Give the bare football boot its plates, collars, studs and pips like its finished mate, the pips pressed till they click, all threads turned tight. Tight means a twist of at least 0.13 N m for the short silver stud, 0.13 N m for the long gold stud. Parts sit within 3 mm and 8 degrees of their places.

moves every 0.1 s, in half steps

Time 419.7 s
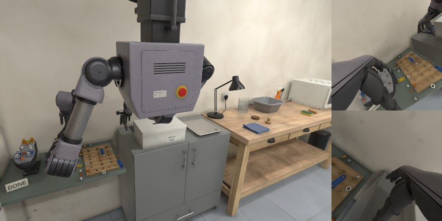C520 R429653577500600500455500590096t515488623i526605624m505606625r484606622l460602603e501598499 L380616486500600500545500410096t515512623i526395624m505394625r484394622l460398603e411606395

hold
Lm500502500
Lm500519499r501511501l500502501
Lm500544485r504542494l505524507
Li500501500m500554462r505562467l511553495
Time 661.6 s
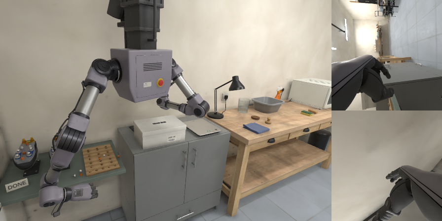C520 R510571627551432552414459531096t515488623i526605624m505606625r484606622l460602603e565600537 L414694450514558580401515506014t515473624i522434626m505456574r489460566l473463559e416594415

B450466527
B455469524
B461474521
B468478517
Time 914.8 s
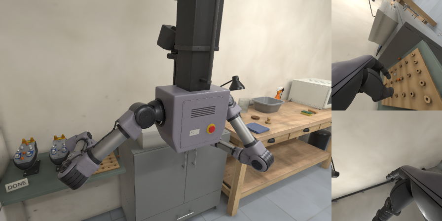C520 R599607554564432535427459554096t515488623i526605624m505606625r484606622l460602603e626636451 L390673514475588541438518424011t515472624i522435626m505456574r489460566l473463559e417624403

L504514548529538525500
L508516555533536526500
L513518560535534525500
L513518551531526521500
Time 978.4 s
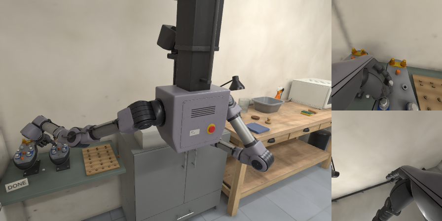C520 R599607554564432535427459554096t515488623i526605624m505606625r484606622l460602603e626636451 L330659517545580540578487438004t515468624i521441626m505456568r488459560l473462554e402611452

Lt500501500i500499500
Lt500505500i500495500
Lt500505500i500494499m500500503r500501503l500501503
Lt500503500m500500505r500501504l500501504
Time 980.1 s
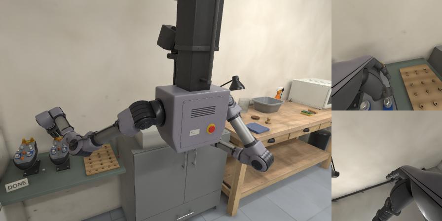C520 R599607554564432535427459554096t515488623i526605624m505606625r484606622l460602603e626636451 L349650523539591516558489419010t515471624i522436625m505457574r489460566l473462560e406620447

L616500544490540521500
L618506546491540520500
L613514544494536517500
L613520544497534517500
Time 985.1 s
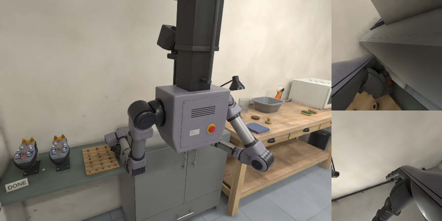C520 R599607554564432535427459554096t515488623i526605624m505606625r484606622l460602603e626636451 L421700550500600500503500400003t515467625i521442626m505456568r488459560l473462555e467656461

L500494500t502493498i500506498l500500499
L499488499t501494498i499505498
L496484498m500500501
L493480496r500500501l500500501
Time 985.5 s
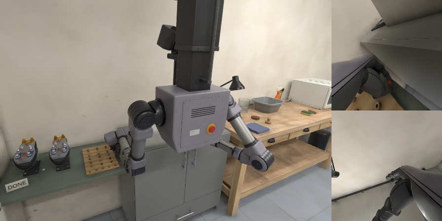C520 R599607554564432535427459554096t515488623i526605624m505606625r484606622l460602603e626636451 L421697549500600500503500400003t514466624i521441625m505456567r488459560l473462554e467656461

L479476492500492500500t502495499
L462476486499480499500
L443478480500462500500
L428486477503444503500
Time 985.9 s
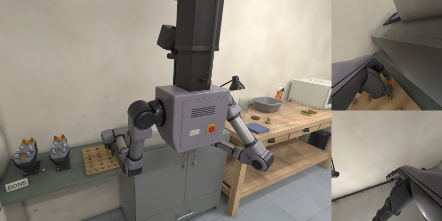C520 R599607554564432535427459554096t515488623i526605624m505606625r484606622l460602603e626636451 L411692546500600500523500403003t515467625i521441625m505456568r488459560l473461555e463656459

L430502478504442504500
L444516484504454504500
L465522492506470503500
L486520497503486503500
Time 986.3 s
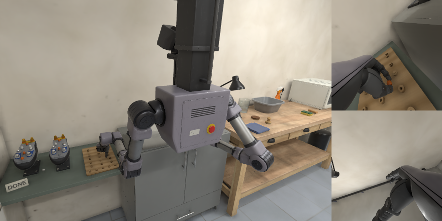C520 R599607554564432535427459554096t515488623i526605624m505606625r484606622l460602603e626636451 L401695543497600503550504414003t515467625i521441625m505456568r488459560l473461555e462656456

L499516499
L500512500
L499506501
L500504500
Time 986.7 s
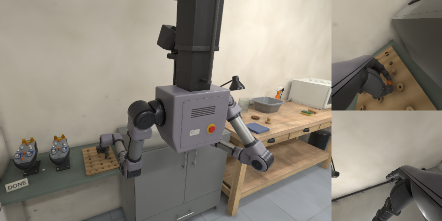C520 R599607554564432535427459554096t515488623i526605624m505606625r484606622l460602603e626636451 L401697543497600503551504414003t515467625i521441625m505456568r488459560l473462555e462656456

hold
hold
Lt501497499i500503499
Lt501500500i500501500
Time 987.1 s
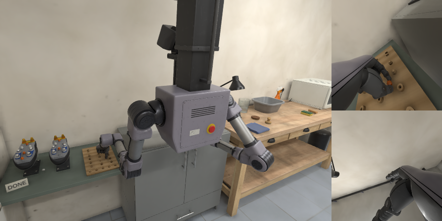C520 R599607554564432535427459554096t515488623i526605624m505606625r484606622l460602603e626636451 L401697543496600503551504414003t515467625i521441625m505456568r488459560l473461555e462656456

Lt500501500i500499500
Lt500501500
Lt500502500i500499500
Li500499500
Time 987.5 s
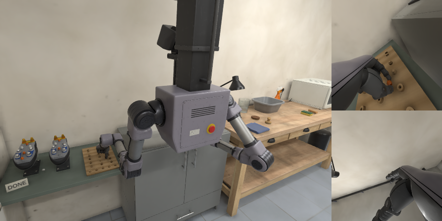C520 R599607554564432535427459554096t515488623i526605624m505606625r484606622l460602603e626636451 L401697543496600503551504414005t515467624i522439626m505456568r488459560l473461555e462656456

Lt500506500i500496499
Lt500507500
Lt500507501i500498500
Lt500506501
Lt500506501
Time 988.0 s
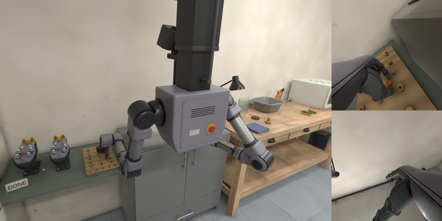C520 R599607554564432535427459554096t515488623i526605624m505606625r484606622l460602603e626636451 L401697543497600503551504414010t515471624i522436625m505456568r488459560l473461555e462656456

L501502499
L501498499t500506501
L501490499
L500476497503506503500
L500458497504516510500t500497500m500500503r500501502l500500502
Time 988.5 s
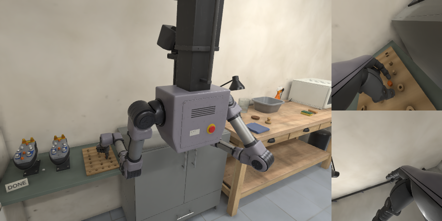C520 R599607554564432535427459554096t515488623i526605624m505606625r484606622l460602603e626636451 L401695543496600504549505413016t515477625i522436625m505456568r488459560l473462555e462657456

L502450493504528518500t500495499m500500504r500501504l500501503
L503450489506540527500m500500505r500501504l500501503
L503454489509546533500r500500503l500501502
L506462489509548536500m500500502l500500502
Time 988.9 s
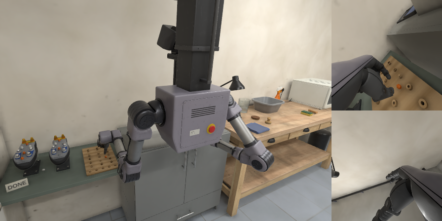C520 R599607554564432535427459554096t515488623i526605624m505606625r484606622l460602603e626636452 L401684541479597511522516404011t515472624i522436625m505457573r489460565l473463558e461658449

L507468490509546538500r500500501
L507472493510546540500
L509474492512544541500
L510474493513542543500
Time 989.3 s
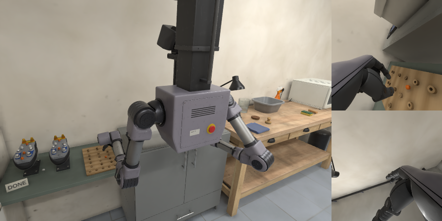C520 R599607554564432535427459554096t515488623i526605624m505606625r484606622l460602603e626636452 L402677540458586529484524404011t515472624i522436625m505457574r489460566l473462560e460658439

L510476496514540544500
L510478496514538547500
L509484497513530543500
L507490499512522533500
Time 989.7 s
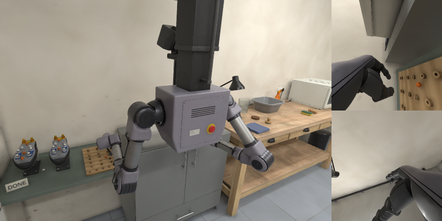C520 R599607554564432535427459554096t515488623i526605624m505606625r484606622l460602603e626636451 L403672540443566549451522415011t515472624i522436625m505457574r489460566l473462560e460658430

L504494502509516524500
L501498501507510516500
L499500501503504509500
hold
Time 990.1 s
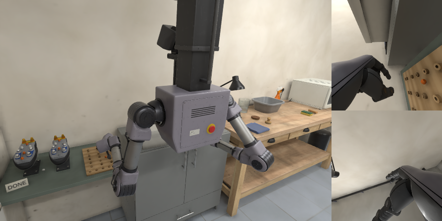C520 R599607554564432535427459554096t515488623i526605624m505606625r484606622l460602603e626636451 L404671541439555557442519421011t515472624i522436625m505457574r489460566l473462560e459658427

hold
hold
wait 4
L501524501
L501550501500498500500
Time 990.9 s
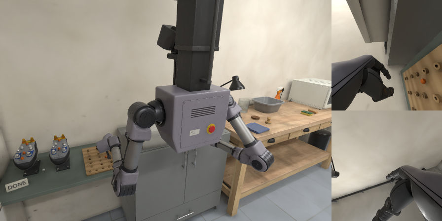C520 R599607554564432535427459554096t515488623i526605624m505606625r484606622l460602603e626636451 L404672541439555557442519421011t515472624i522436625m505457574r489460566l473462560e460658427

L501560501500494500500
L499558501
L498556504500496500500
L496556504500494500500
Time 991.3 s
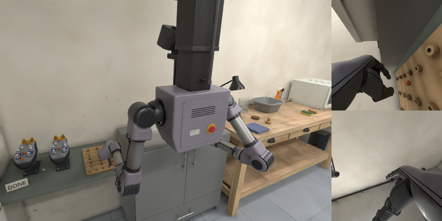C520 R599607554564432535427459554096t515488623i526605624m505606625r484606622l460602603e626636451 L403685541438555555445519419011t515472624i522436625m505457574r489460566l473462560e464659429

L494556506500494500500
L496550507500496500500
L494536506
L496520504
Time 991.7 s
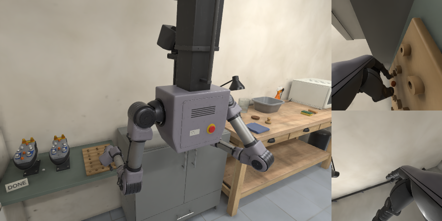C520 R599607554564432535427459554096t515488623i526605624m505606625r484606622l460602603e626636451 L402696543436555553447519417011t515472624i522436625m505457574r489460566l473462560e465659432

L496512501
L499510501
L499506501
hold
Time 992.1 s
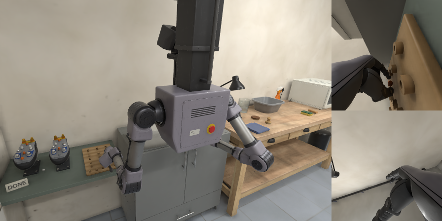C520 R599607554564432535427459554096t515488623i526605624m505606625r484606622l460602603e626636451 L402697543436555553447519417011t515472624i522436625m505457574r489460566l473462560e465659433

hold
Lt501499500i500501500
Lt501496500i500504500
hold
Li500504500
Lt501496500i500505500
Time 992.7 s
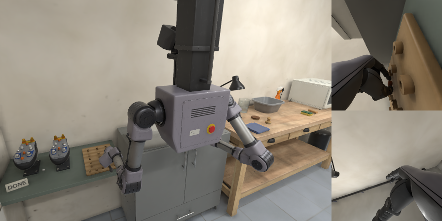C520 R599607554564432535427459554096t515488623i526605624m505606625r484606622l460602603e626636451 L402698543436555553447519417005t515468624i522440626m505457574r489460566l473462560e464659433

hold
Lt500497501i499506500
Lt500499500i500504499
Lt500495498i499507497m500500498r500500498l500500498
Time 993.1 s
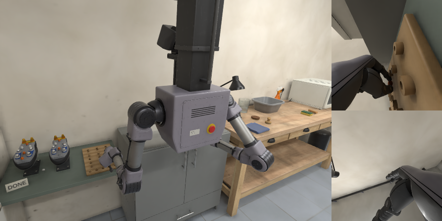C520 R599607554564432535427459554096t515488623i526605624m505606625r484606622l460602603e626636451 L402697543436555553447519417003t515467625i521442626m505457574r489460566l473462560e464659433

Lt501495498m500500497r500500497
Lt501493498i499509497m500500497r500500497l500500497
Lm500500497r500500497
Lm500500497r500500497l500500498
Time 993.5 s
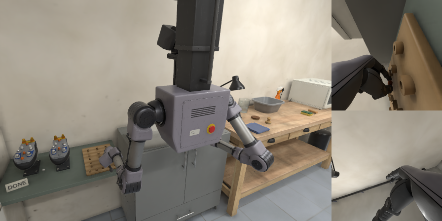C520 R599607554564432535427459554096t515488623i526605624m505606625r484606622l460602603e626636451 L402697543436555553447519417001t514466624i521442626m505456570r489460562l473462556e464659433

Lm500500497r500499498l500500498
hold
Lm500499498r500499499l500499498
L500498497
L500496497
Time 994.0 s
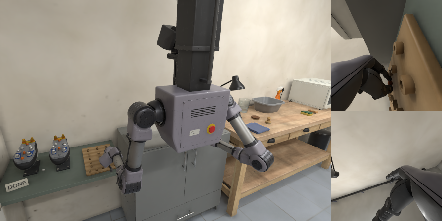C520 R599607554564432535427459554096t515488623i526605624m505606625r484606622l460602603e626636451 L402697543436555553447519417002t514466624i521443626m505456566r488459560l473462554e464659433

L503490497t502495499i500507498
L506480497m500501501
L510462499503496497500l500500501
L514442500506492494500r500500501
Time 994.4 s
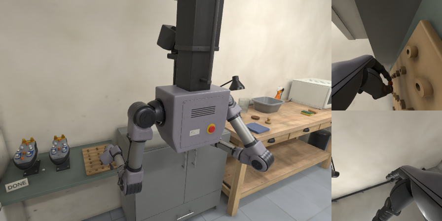C520 R599607554564432535427459554096t515488623i526605624m505606625r484606622l460602603e626636451 L403691542436556553449520416002t515467624i521443626m505456567r488459560l473461554e466659432

L511416497512482486500m500500501
L506400489518472478500
L496408482522466474500
L486418477525464471500
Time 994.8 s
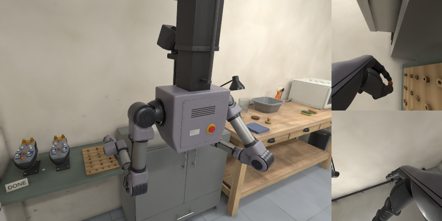C520 R599607554564432535427459554096t515488623i526605624m505606625r484606622l460602603e626636451 L404672539435560547472538412002t515467624i521443626m505456568r488459560l473461554e472660430

L478434474525464471500
L474444470523464472500
L472456471522466474500t501493499
L471460470523464472500t501493498m500500499r500500499
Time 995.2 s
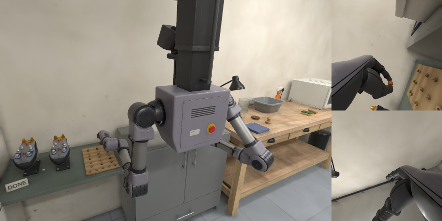C520 R599607554564432535427459554096t515488623i526605624m505606625r484606622l460602603e626636452 L398661533437566541504556417002t515467625i521443626m505456568r488459560l473461554e473660428

L467464468523464472500i499507498l500500499
L464466465523464472500
L457468461525460468500
L453470456528458465500
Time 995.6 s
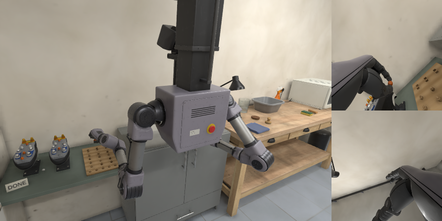C520 R599607554564432535426459554096t515488623i526605624m505606625r484606622l460602603e626636452 L390654525442573536539564434002t514466624i521443626m505456567r488459559l473461554e467659425

L449470452529454464500
L446474449529452461500
L445478450529452461500
L443482452529452461500
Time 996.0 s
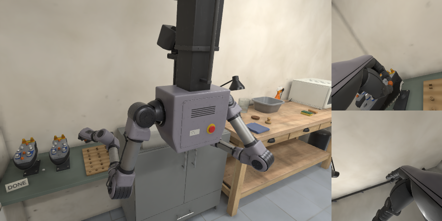C520 R599607554564432535426459554096t515488623i526605624m505606625r484606622l460602603e626636452 L379649514451580535574559467002t514466624i521443626m505456567r488459559l473461553e455656421

L443486449529452461500
L443490449529452461500
L443494449528452463500
L442498447529452461500
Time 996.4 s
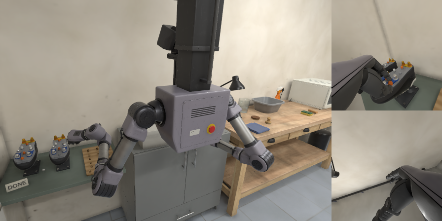C520 R599607554564432535426459554096t515488623i526605624m505606625r484606622l460602603e626636452 L368647503462584539592539508002t514466624i521443626m505456567r488459559l473461553e440649417

L443502449529452461500
L443508449529452461500
L446514452529452461500
L450518456526456464500
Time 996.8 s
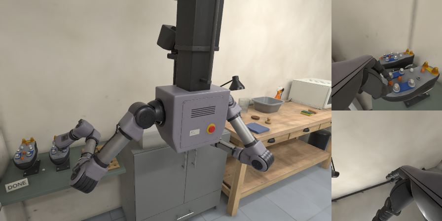C520 R599607554564432535426459554096t515488623i526605624m505606625r484606622l460602603e626636452 L356649493471584546589506545002t514466624i521443626m505456567r488459559l473461553e423634409

L463520466521464469500
L475522477516472476500
L488522487510482485500t502494499
L494518494506490492500t502495499i499506498
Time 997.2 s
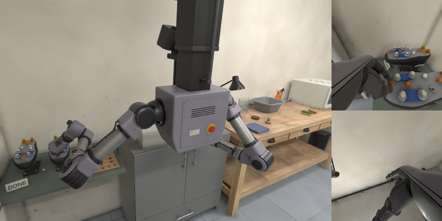C520 R599607554564432535427459554096t515488623i526605624m505606625r484606622l460602603e626636451 L352654489475583550579488560002t515467624i521443626m505456567r488459559l473461553e417626405

L499510499l500500501
Lm500500501r500500501
L500500500
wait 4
L499508499501500501500
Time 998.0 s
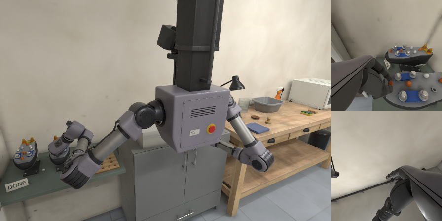C520 R599607554564432535427459554096t515488623i526605624m505606625r484606622l460602603e626636451 L351655489475583551579487560002t515467625i521443626m505456568r488459560l473461554e417626406

L499514496
L500514497
L500510500
L500506500
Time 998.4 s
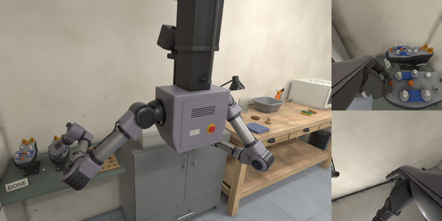C520 R599607554564432535427459554096t515488623i526605624m505606625r484606622l460602603e626636451 L351657488475582551579487560002t515467625i521443626m505456568r488459560l473461554e418627405

L500506500
L500506500
L500506500
hold
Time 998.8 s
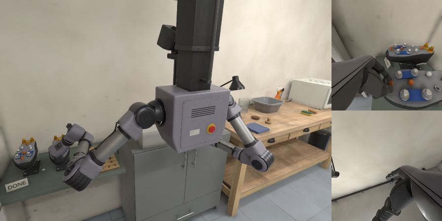C520 R599607554564432535427459554096t515488623i526605624m505606625r484606622l460602603e626636451 L351658488475582551579487560002t515467625i521443626m505456568r488459560l473461554e419628406

L500502500
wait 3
Lt501497499i500503499
Lt499500500i500501500
Lt500501500i500499500
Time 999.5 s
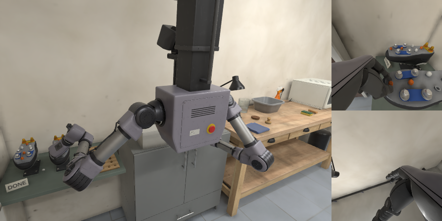C520 R599607554564432535427459554096t515488623i526605624m505606625r484606622l460602603e626636451 L351658488475582551579487560003t515468625i521443626m505456568r488459560l473461554e419629406

hold
Lt500501500i500499500
Lt500501500i500498500
Lt500505500i500495500
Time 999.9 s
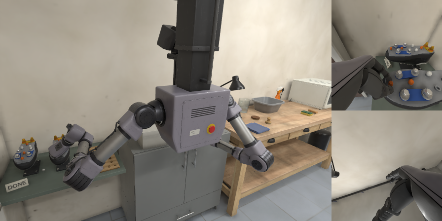C520 R599607554564432535427459554096t515488623i526605624m505606625r484606622l460602603e626636451 L351659488475582551579487560005t515469625i521442626m505456568r488459560l473461554e419629406

Lt500505500i501493500m500500503r500501503l500501502
Lt500503500m500500505r500501504l500501504
Lt500499500r500501504
Li500500499m500500503l500500503
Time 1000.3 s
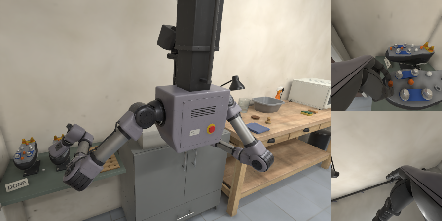C520 R599607554564432535427459554096t515488623i526605624m505606625r484606622l460602603e626636451 L351659488475582551579487560012t515472625i522435626m505456573r489460565l473462558e419629406

Lr500500502
Lm500500501
L500498500
L500494500
L500490497
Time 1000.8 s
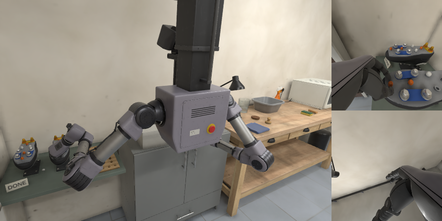C520 R599607554564432535427459554096t515488623i526605624m505606625r484606622l460602603e626636451 L351658488475582551579487560011t515472625i522436625m505456574r489460566l473462559e419628406

L502484496
L502480496
L511476500496506498500
L529468511489518497500
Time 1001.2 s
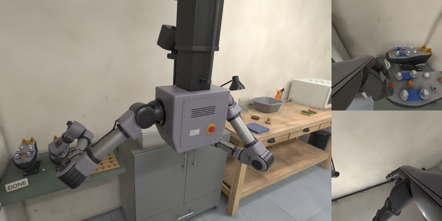C520 R599607554564432535427459554096t515488623i526605624m505606625r484606622l460602603e626636451 L353653488477583550580488558011t515472625i522436625m505456574r489460566l473462559e416623403

L552466520482534495500
L571474526475550494500
L583488526469560494500
L586498526469564493500
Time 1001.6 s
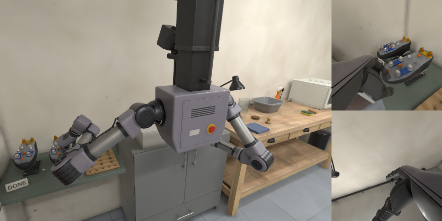C520 R599607554564432535427459554096t515488623i526605624m505606625r484606622l460602603e626636451 L369649493496593538596493527011t515472625i522436625m505456574r489460566l473462559e413617401

L584506525473566495500
L583508523477568497500
L577512520480566499500
L574516520483568502500
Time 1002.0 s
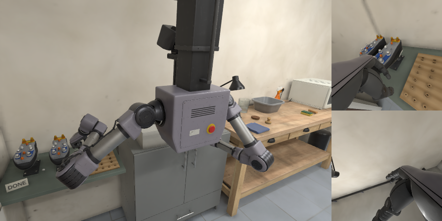C520 R599607554564432535427459554096t515488623i526605624m505606625r484606622l460602603e626636451 L387651497512597519598493479011t515472625i522436625m505456574r489460566l473462559e416622402

L573518522487568504500
L567520522490568507500
L566524523493568510500
L566528526498568513500
